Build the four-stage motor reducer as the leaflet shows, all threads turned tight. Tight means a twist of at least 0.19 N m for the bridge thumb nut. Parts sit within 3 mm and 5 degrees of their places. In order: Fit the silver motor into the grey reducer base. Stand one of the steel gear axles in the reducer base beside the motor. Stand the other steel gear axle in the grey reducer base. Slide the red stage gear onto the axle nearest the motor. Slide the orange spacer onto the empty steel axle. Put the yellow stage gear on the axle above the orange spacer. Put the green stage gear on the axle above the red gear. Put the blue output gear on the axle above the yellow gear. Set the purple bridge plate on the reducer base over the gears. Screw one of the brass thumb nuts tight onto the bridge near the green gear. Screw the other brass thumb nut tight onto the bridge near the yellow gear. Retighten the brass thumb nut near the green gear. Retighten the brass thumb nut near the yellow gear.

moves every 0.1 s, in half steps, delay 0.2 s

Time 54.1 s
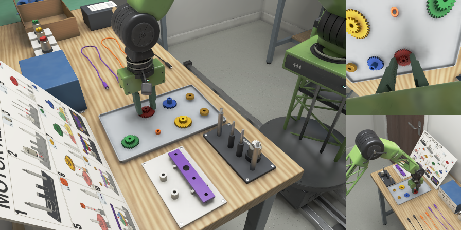C541 R477629399500600500413500451031e545479434

hold
hold
hold
R500488500
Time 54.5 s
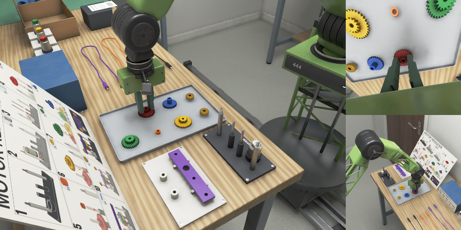C541 R477629399500600500413500451020e545479434

R500476500
R500464502
R504458498
R526450481
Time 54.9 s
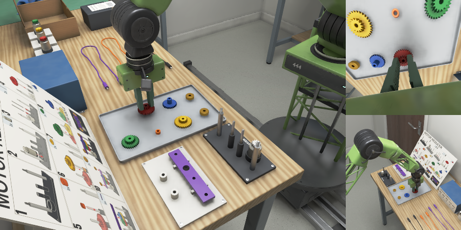C541 R477625399500600500413500451020e546477435

R547444463
R565452451
R575460446
R579468442
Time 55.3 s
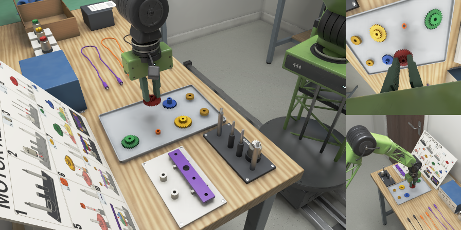C541 R484614393500600500413500452020e554471435

R579470442
R581474442
R581474440
R581478440
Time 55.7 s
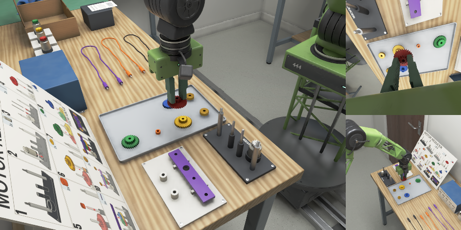C541 R499608383500600500413500452020e568465431

R581482440
R583484442
R581490442
R573504446
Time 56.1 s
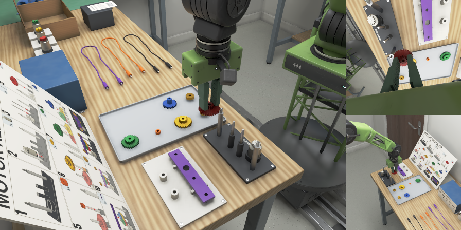C541 R517603370500600500413500452020e580461426

R561516455
R535522473
R512518490
hold
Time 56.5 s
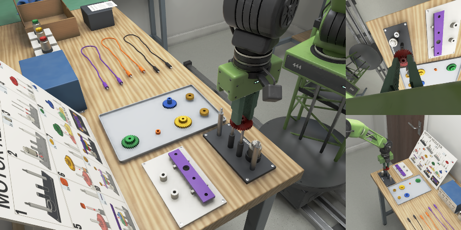C541 R534604357500600500413500451020e588460420

hold
hold
R500502500
R500506500
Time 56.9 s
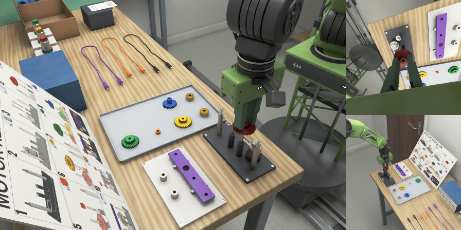C541 R534606357500600500413500452020e588461419

R500508500
R500510500
R500510500
R500512500
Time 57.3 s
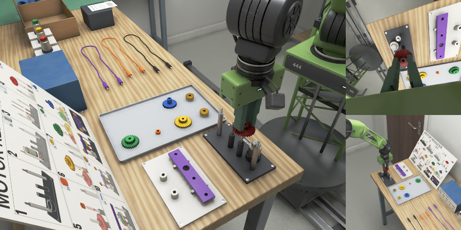C541 R534607357500600500413500452020e587461418

R500512500
R500510500
R500510500
R500510500
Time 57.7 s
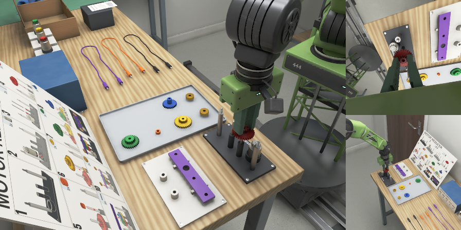C541 R534609357500600500413500452020e586462417

R500510500
R500510500
R500512500
R500512500
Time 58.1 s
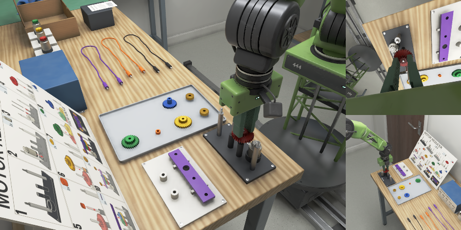C541 R534612357500600500413500451020e585463416

R500510500
R500510500
R500512500
R500512500
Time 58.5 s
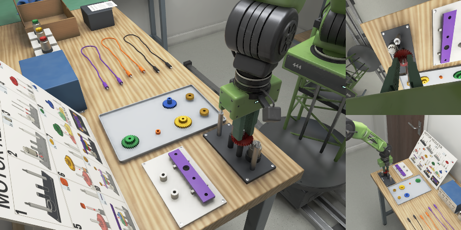C541 R534614357500600500413500451020e584464415

R500510500
R500510500
R500508500
R500504500
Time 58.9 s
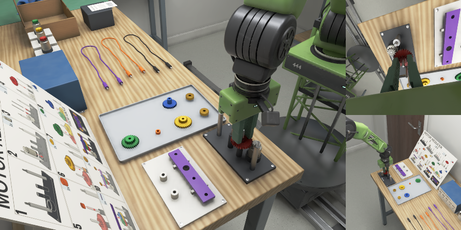C541 R534617357500600500413500451020e583465414

hold
hold
R500502500500500500510
R500502500500500500508
hold
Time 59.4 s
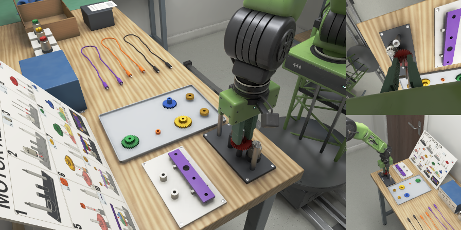C541 R534617357500600500413500451020e583465413

hold
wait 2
R500484500
R500468500
R500452500
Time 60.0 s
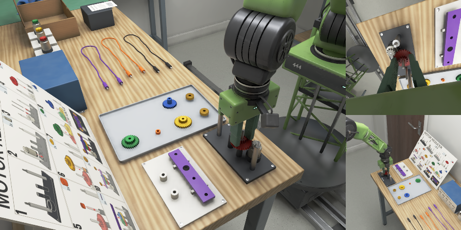C541 R534617357500600500413500451028e583465413

R494448502500500500495
R468456515
R441472529
R419496536
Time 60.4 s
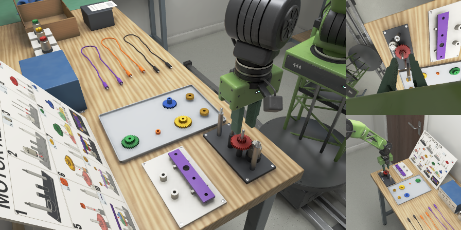C541 R533607357500600500413500451025e586462418

R413510540
R409520540
R411522542
R413528540
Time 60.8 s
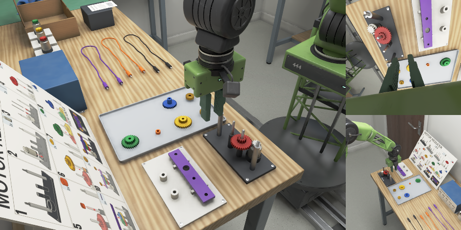C541 R518606364500600500413500452023e579463422

R415534540
R419538538
R425540536
R443542525
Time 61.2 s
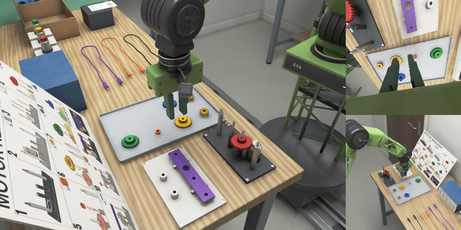C541 R496613374500600500413500452023e565469424

R464538517
R484524508
hold
hold
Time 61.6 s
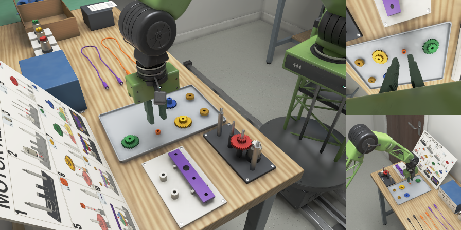C541 R486621379500600500413500451023e554476425

hold
R500500500
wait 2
R500520498
R500538498
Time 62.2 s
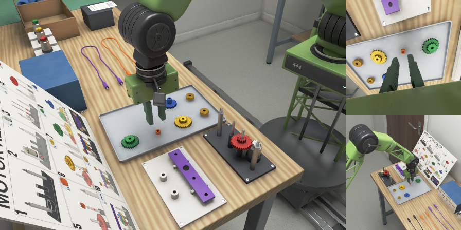C541 R485622379500600500413500451023e553476425

R498540498
R500528500
R500518500
R500512500
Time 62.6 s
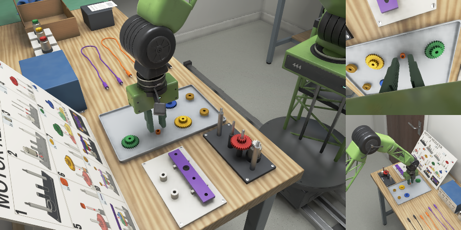C541 R485628379500600500413500451023e551479423

R500506500
hold
hold
R500498500500500500477
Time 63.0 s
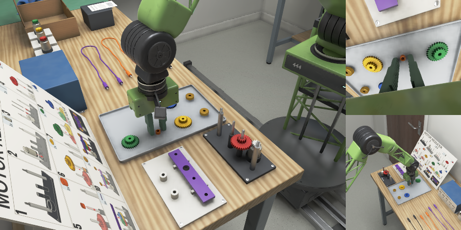C541 R485631379500600500413500451023e549481422

hold
hold
hold
hold
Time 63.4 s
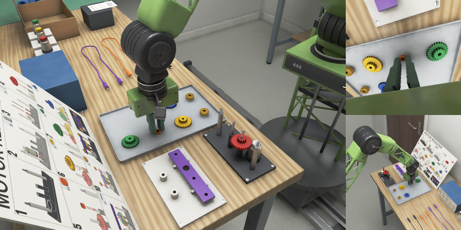C541 R485630379500600500413500451012e549481422

hold
R500490500
R500476500
R500464500
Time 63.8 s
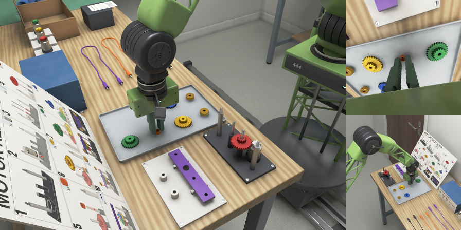C541 R485630379500600500413500451012e549481422

R504456498
R526444491
R552438485
R572442478
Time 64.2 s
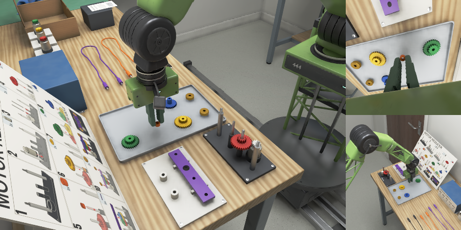C541 R485623379500600500413500452012e553477424

R581450474
R589458470
R591462470
R591470472
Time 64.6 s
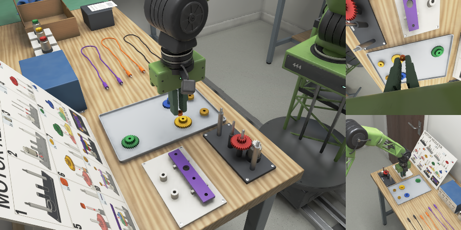C541 R502610374499600500413499452012e566468425

R591476472
R583494472
R572512476
R542520485
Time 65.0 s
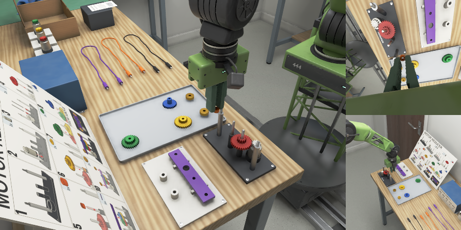C541 R522604367499600500413499452012e581461425

R514516496
R500510500
hold
hold
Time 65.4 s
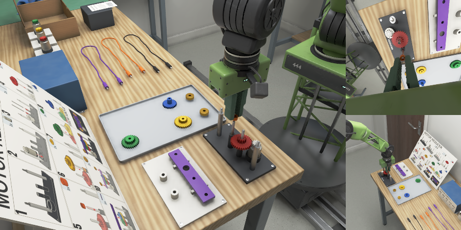C541 R530607365500600500413500451012e585460422

hold
R500502500
R500504500
R498506500
R500508500
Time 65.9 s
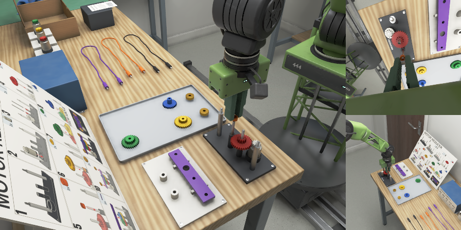C541 R530608365500600500413500452012e585460422

R500510500
R500512500
R500512500
R500512500
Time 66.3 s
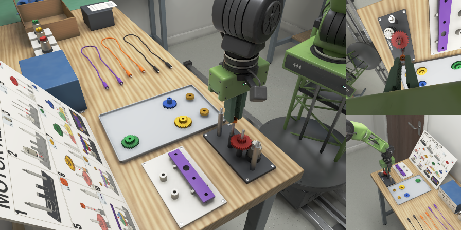C541 R530609365500600500413500451012e584461421

R500510500
R500510500
R500510500
R500512500
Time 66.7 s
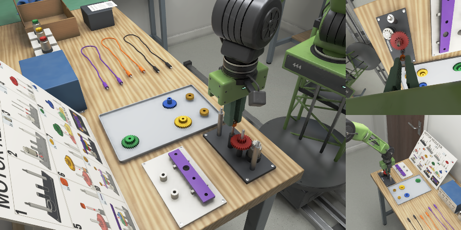C541 R529612365500600500413500451012e583462420

R500512500
R500510500
R500510500
R500512500
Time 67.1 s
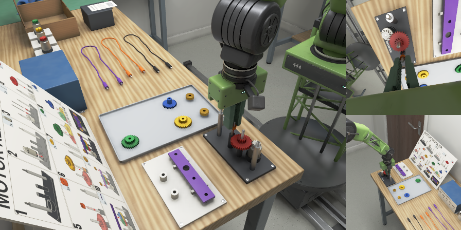C541 R530614365500600500413500451012e582463419

R500512500
R500510500
R500510500
R500512500
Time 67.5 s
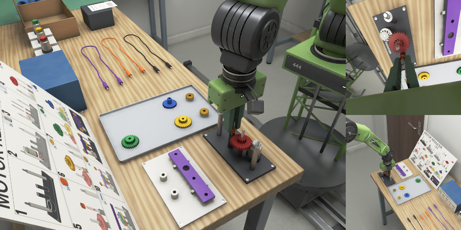C541 R529617365500600500413500451012e580464418

R500512500
hold
hold
R500502500500500500510
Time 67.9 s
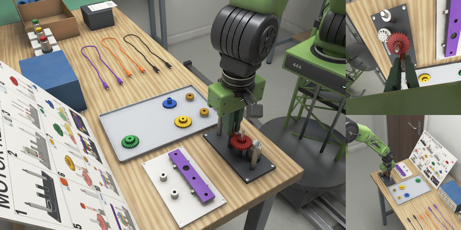C541 R529619365500600500413500451012e579465417

R500502500500500500508
hold
hold
hold
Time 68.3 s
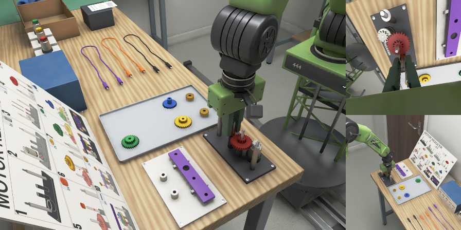C541 R529619365500600500413500451020e579465417

hold
R500482500
R500464500
R500444500
R496438502500500500514
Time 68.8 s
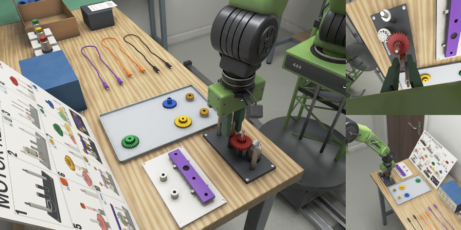C541 R529618365500600500413500451020e580465417

R478446518
R455466537
R437494547
R435512551
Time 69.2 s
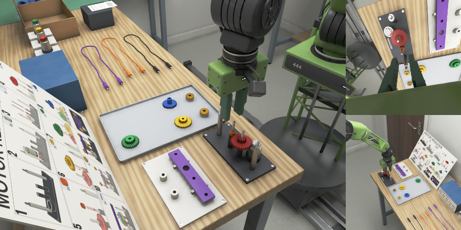C541 R528606367500600500413499451032e584460424

R433528553
R435536553
R441544547
R449548541
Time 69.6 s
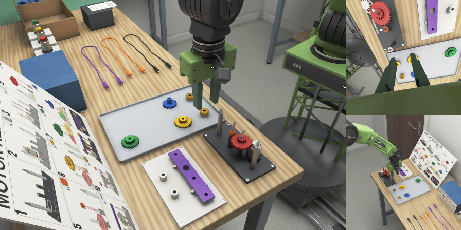C541 R514607378500600500413500451034e576461429

R465546529
R480540516
R494524506
R498508502
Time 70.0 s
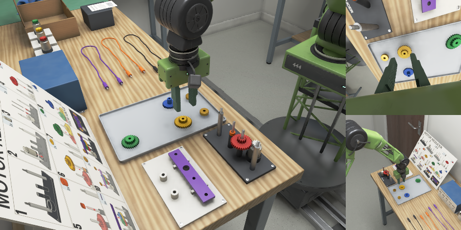C541 R503617386500600499413500452034e565467430

hold
hold
hold
R500518500
R500534502
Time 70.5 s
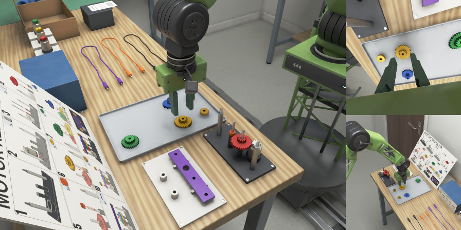C541 R502620387500600500413500451034e563468429

R500536502
R500524500
R500518500
R500512500
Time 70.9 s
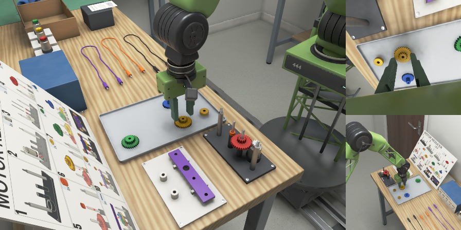C541 R502625387500600500413500451034e560471427

R500504500
hold
R500500500500500500466
hold
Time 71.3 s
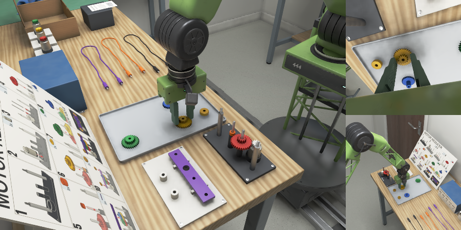C541 R502628387500600500413500451034e559472426

hold
hold
hold
hold
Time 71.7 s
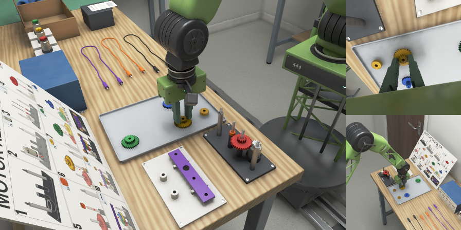C541 R502628387500600500413500451023e559472426

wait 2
R500488500
R500476500
R500464500
R502456498
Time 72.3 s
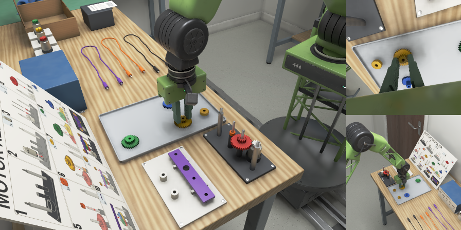C541 R502628387500600500413500451022e559472427

R512442492502498500500
R522432482
R537436467500498500500
R549444457500496498500
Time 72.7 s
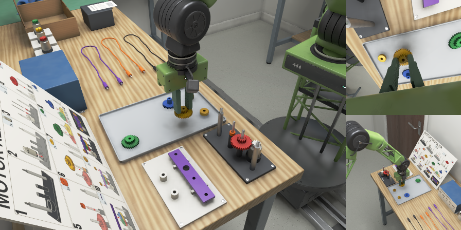C541 R503618387500600500413500451022e565467430

R559454451
R563462449500498500500
R565472447498498500500
R565482447498498500500
